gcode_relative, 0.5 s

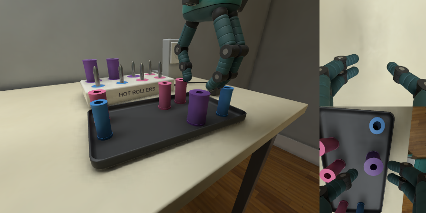R 338 -244 895, -1 -1 -100, -100 0 1, 48, tips 0 -33 145, 12 32 147, -12 32 147. L 454 269 950, 0 -2 -100, 100 0 0, 46, tips 0 32 146, 12 -31 147, -12 -31 147. Base. Head -33 24. Camera 173 -50 945, 77 -50 -41, -55 -84 0

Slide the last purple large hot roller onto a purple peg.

T1 G91 G1 X0.3 Y-0.1 Z-26.9 A0.0 B0.0 C0.0 S47.7
T2 G91 G1 X0.0 Y0.0 Z0.0 A0.0 B0.0 C0.0 S45.9
